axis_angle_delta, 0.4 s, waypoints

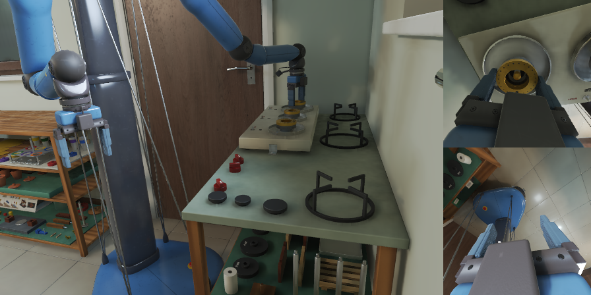R 215 -220 129, 0 0 -100, 0 -100 0, 94. L 166 772 89, 0 0 -100, 9 -100 0, 81. Base. Camera 1010 -464 384, -71 63 -32, 68 73 -7

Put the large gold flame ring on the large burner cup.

right position: 0.0 0.0 0.0
left position: 0.0 0.0 -0.1; rotation: -0.77 0.52 -0.38 0.1; gripper: 9.4
base: 0.0 0.0 0.0
